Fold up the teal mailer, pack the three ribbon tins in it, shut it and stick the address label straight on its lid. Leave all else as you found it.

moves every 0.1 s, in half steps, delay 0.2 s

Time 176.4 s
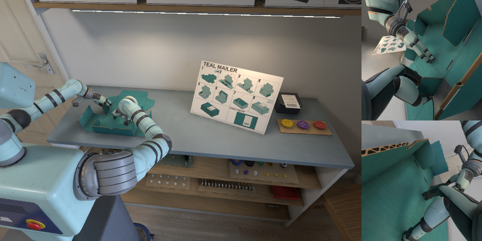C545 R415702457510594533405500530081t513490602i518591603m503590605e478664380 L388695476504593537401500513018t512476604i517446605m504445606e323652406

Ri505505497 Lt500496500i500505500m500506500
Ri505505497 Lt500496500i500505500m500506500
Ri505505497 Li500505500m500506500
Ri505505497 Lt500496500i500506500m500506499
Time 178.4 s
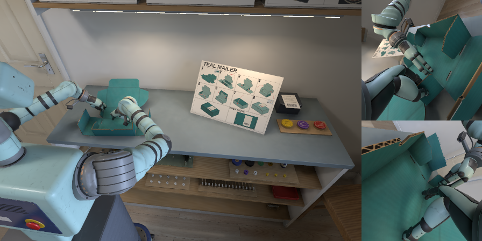C545 R414702456508594534404499528081t513491602i522593603m505591604e478664380 L386691464504595532401500512000t511466604i517457605m503458604e313653402

Ri497501499m497498503 L498522476493502502500
Ri498500500m496498503 L499522485493502502500
Ri499499500 L499520491
Rm496498503 L500520496
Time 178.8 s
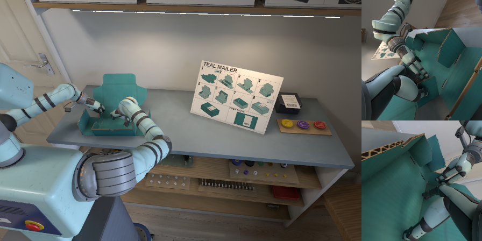C545 R414702455507594535404497527081t513492603i518590604m506590604e478665379 L385692458504595530401500512000t510466603i517457605m503458604e310654401

R505522510496506494500m495498503
hold
Rm494498503
R507522511m494498503
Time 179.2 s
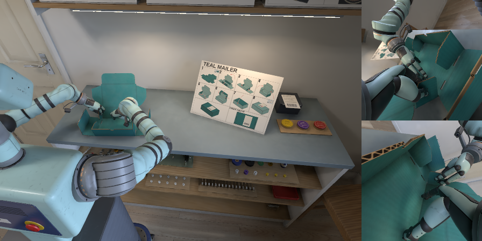C545 R414702455507593535404497527081t513492603i517586605m506590604e478665379 L385692458504595530401500512000t510466603i517457605m503458604e310654400

hold
Rm493498503
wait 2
Rm493498503
Rm493498502
hold
Rm492498502
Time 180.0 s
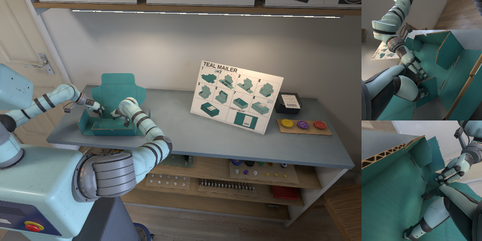C545 R414702455506593535404496526081t513493603i517586605m505590606e478665379 L385692458504595530401500512000t510466603i517457605m503458604e310654400

Rm492498501
hold
hold
hold
hold
hold
hold
Rm492498501
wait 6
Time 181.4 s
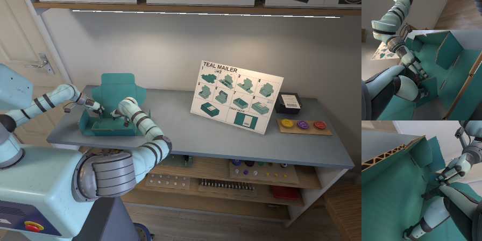C545 R414702455507593535404497526081t513493603i517587605m504590605e478665379 L385692458504595530401500512000t510466603i517457605m503458604e310654400

hold
hold
hold
Rm492498502
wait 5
Rm491498502
hold
hold
hold
hold
R502522507496494494500 L500514500496486500500t508465477i498525484m502512493
R497522501496482494500 L498510499496476500500t507470483i499521488m502509495
R497520503495488496500 L498510495502482501500t505476488i499517491m501508496
Rm497501500 L497510486508494501500t505479491i499514493m502507497
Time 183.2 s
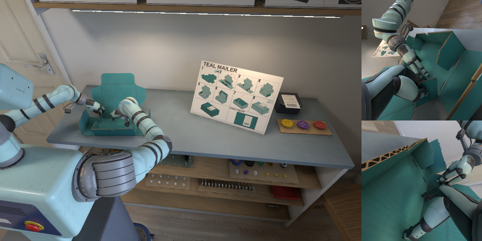C545 R413702454505593536402499518081t514491603i517588605m497587607e478664380 L385692458502596529400501503000t510466603i517457605m502458604e308654400

Rm499503499 L496512482508500501500t506482492i499512494m503507497
Ri501502499m500504499 L495514483506500500500t506483493i500511495m503506497
Ri502503499m501504499 L495514483t506484494i500510496
Rm501505500 L495514485t506485495i502509496
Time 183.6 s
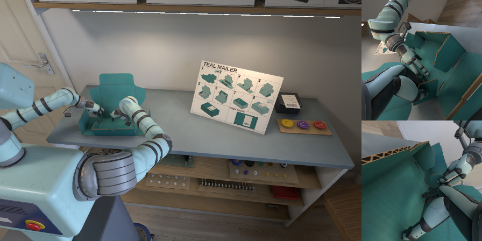C545 R413702454505593535401499516081t514491603i517588605m497586606e478664380 L385693455501593537400501500000t509467603i515457605m504457605e305656397

Rm501506500 L496516488496500500500t506486495
L497514490495500502500i500507497
Rt502503500i503502499m501506499 Lt506486495m499506498
Rm501505499
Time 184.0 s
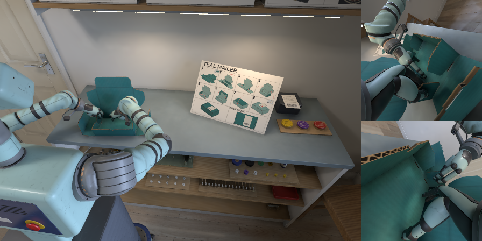C545 R413702454506594534401500517081t514491603i517589604m501588606e478664381 L384694452500593536400500500000t509468604i517457605m504457605e304657395

Rm502505498
Rm502503499 Lm501506497
Li499506497
Rm501498500 Lt506487495
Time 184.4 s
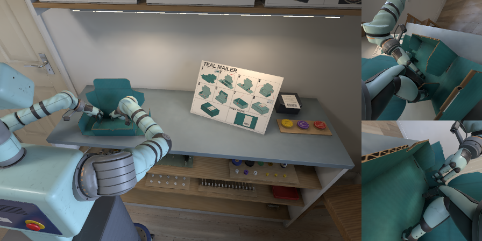C545 R413702454506594534401500517081t515491602i518589604m503593605e478664381 L384695452500594535400500500000t510468604i518457605m503457605e304657395

Rm500497500
Rm500497501 L499506502498500499500
hold
L497506501
Rt501503501m500499500
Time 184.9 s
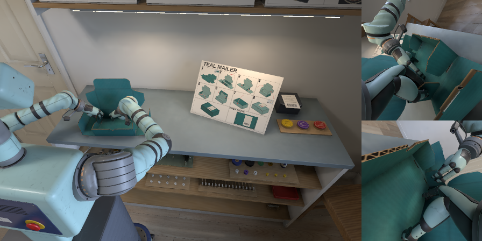C545 R413702454506594534402500517081t515491602i518589604m504590605e478664381 L384695452501594535400501500000t510468604i518457605m504457605e304657395

hold
Lt507486495
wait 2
Ri503503498
Rt500504500
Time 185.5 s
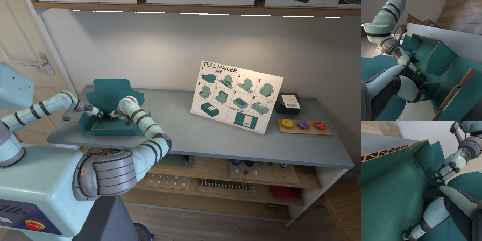C545 R413702454506594534402500517081t514491602i518588604m504589605e478664381 L384695452501594535400501500000t511468604i518457605m504457605e304657395

hold
Ri503504498
R501518503
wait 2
Ri503503498 Lt507486495i499505498
Ri503504498
Ri503504498
Ri503504498
Ri503505497
Rt500503501
Ri503505497
Ri503505497
Rt499504501i503505497
Ri503506497
Ri503506497
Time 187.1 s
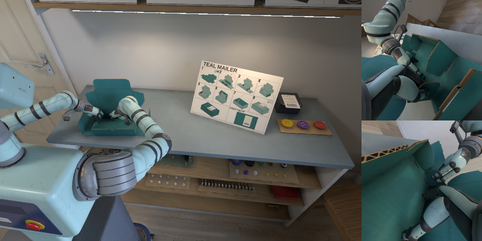C545 R413702454506594534402500518081t514491602i518590604m504589605e478664381 L384695452501594535400501500000t511468604i518457605m504457605e304657395

Ri503506497
Ri503506497
Ri503506496
Ri503506496
Ri503506496
Ri503506496
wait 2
L497506501502500501500
L498508499504500501500t508476488i499511495m500510494
Rt499503500 L499508497506500502500t510464477i498520489m501515491
L498508499506500500500t510461472i498523486m501516490
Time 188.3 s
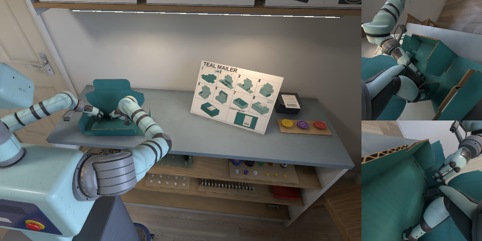C545 R413702454507594534402500518081t514491602i518591603m503589605e478663381 L384695452501593536400501500000t511468604i518457605m504457605e303657395

Rt498504500m500501500 Lm503515491
R501510503i502505497 L497506501m502516490
R500474500i502504497 L497506501t510462473
R502432494 Li498523486
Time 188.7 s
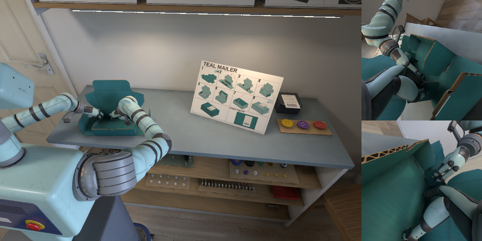C545 R413702454507594534402500518081t514492602i518592603m503590605e478663381 L384695452501592540400501501000t511466603i517457605m503457604e303658394

R514404486496498505500t500498502i500500499
R526400476492498510500t500496501i499498501m500499500
R543408471490500516500i498497501
R556420469488502521500t501497499e554482480
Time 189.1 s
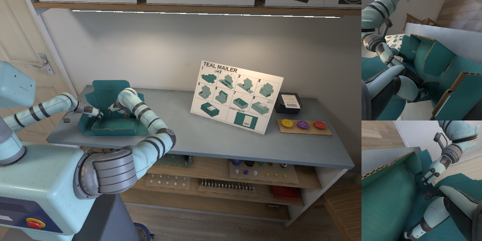C545 R416685452503595531402497517081t512492604i519591604m503590605e485657382 L384695452501592540400501501000t512466603i518457605m504457604e302658394

R567446476488506527500
R572470484491510531500
R572484488494512534500
R572492490495512532500
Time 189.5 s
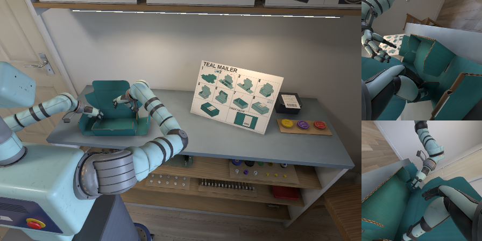C545 R429673447486596525405480522081t513489603i518589604m503590605e497655376 L384695452501592540400501501000t512466603i518457605m504457604e302658394

R571494492495514532500
R569496491496514533500
R565504490498514533500
R558512492498512533500
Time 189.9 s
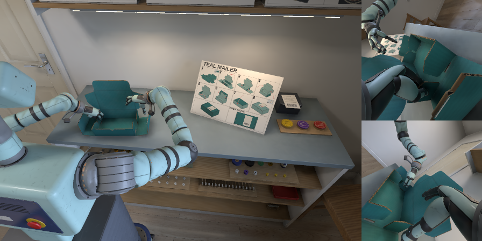C545 R442672446467592524413461531081t513489603i518589604m503590605e503659367 L384695452501592540400501501000t512466603i518457605m504457604e302658394

R541534492503508533500
R524560494510504531500
R504582495509502521500
R489586496507500511500
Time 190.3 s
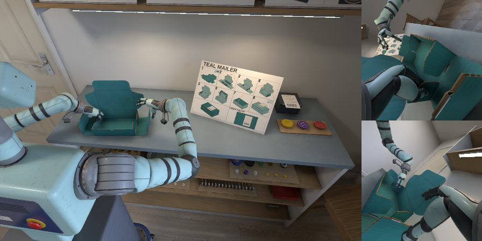C545 R454679444445578529430438536081t513489603i518589604m503590605e502671355 L384695452501592540400501501000t512466603i518457605m504457604e302658394

R488556498502500505500
R494518498
hold
hold
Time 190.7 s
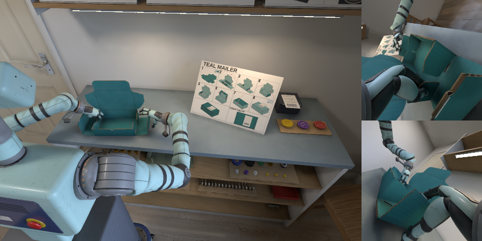C545 R452691444440574531434433534081t513489603i518589604m503590605e496677353 L384695452501592540400501501000t512466603i518457605m504457604e302658394

hold
hold
R496496499
hold
hold
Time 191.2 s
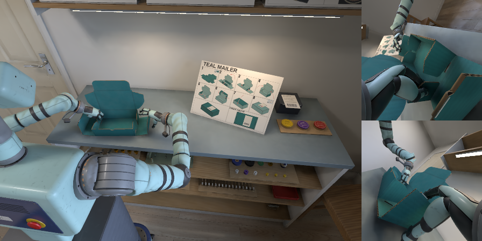C545 R452691444441574531434433535081t513489603i518589604m503590605e496677353 L384695452501592540400501501000t512466603i518457605m504457604e302658394

Lm501517489
hold
hold
hold
hold
hold
hold
hold
hold
hold
hold
hold
Li498522487
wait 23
Lt509463474
hold
hold
R490508498
R481516499502500501500
R474512501
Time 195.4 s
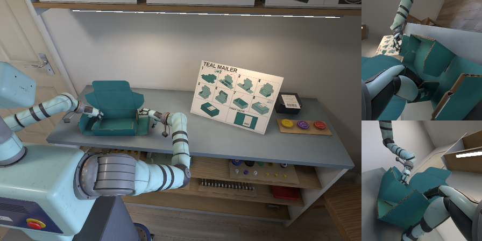C545 R452691444441574531434433535081t513489603i518589604m503590605e495677353 L384695452501592540400501501000t512466603i517457605m504457604e302658394

R470502500
R472484496501494503500
R474468495504484508500
R472458494504478508500t500501501
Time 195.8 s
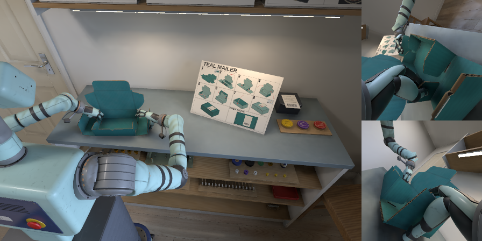C545 R447694444440574531434433534081t513489603i518589604m503590605e493679353 L384695452501592540400501501000t512466603i517457605m504457604e302658394

R470456493504474508500
R469460493502472505500t500503501
R466468494501474503500t501506502
R465480496499476502500t501507502
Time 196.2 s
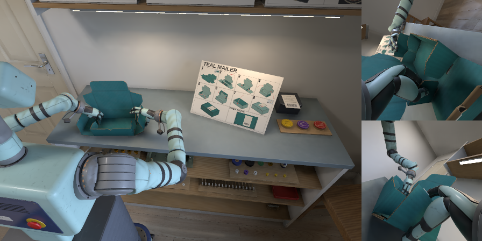C545 R440685442432570522433428520081t512485602i518589604m503590605e492675360 L384695452501592540400501501000t513466603i517457605m504458604e302658394

R470490495499480502500
R476496495500486500500t500505501 Lt507462474
R480502497500490500500t500505501
R484506498501494498500t500504501
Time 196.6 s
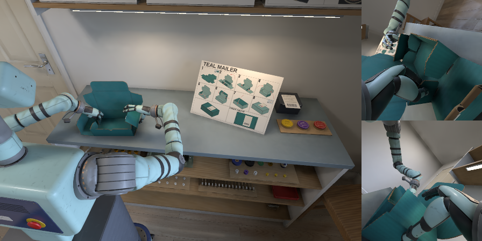C545 R434682441429569510431428509081t513489603i518589604m503590605e489672366 L384696452501592540400501501000t513466603i517457605m504458604e302658394

R490510498500498496500
R492510499500500496500
R494508498500500496500t500503500
R496506499
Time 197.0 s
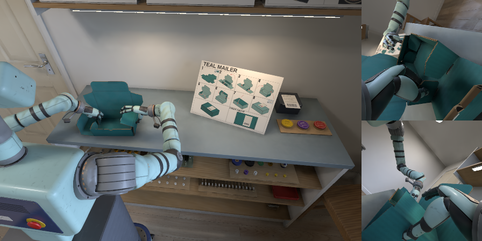C545 R431684441429571507430429507081t513492603i518589604m503590605e488672367 L384696452501592540400501501000t512466603i517457605m504458604e302658394

Rt501503500
Rt501501500
Rt501501500
hold
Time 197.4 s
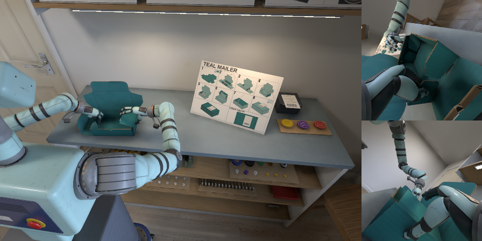C545 R431685441431572507428431507081t513493603i518589604m503590605e488672367 L384696452501592540400501501000t512466603i517457605m504458604e302658394

hold
hold
hold
hold
hold
hold
Lt506463474
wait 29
R488500498499502497500t500507503i500492501m500495500 L497502501496500500500
R482500498498502495500t499506502i500486501m500489500 L499500502493500502500
R490500498500502500500t500505501i500485501m500487500
R501502498502500505500t499502500i500488500m500487500 Lt505462474m501515491
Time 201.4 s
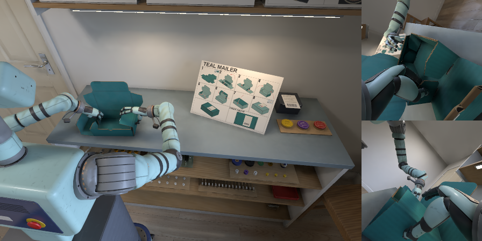C545 R429686441432573507427432508079t513494604i518585605m503587605e487672367 L384695452501593538400500501000t512466603i517456605m504458604e303658395

R503502497500500504500t499501500i500495500m500488500
R503500497i500495500m500495500 L498502499
R505500498500500500500i500496500m500495500
R504502500501500498500t500507501i500497500m500499500
